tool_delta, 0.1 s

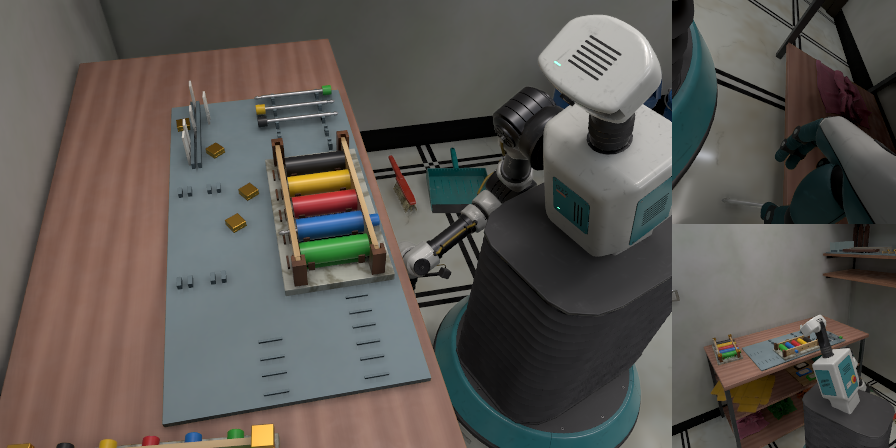R 176 1335 839, 2 100 1, -16 1 -99, 44, tips 15 17 125, 24 76 125, 7 76 125, -10 40 66, -22 39 60. Base. Camera 1621, -1 73 68, 100 1 0

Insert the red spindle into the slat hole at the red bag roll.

R500501522500500500501t500500500i500500500m500500500r500500500l500499499 B500500500
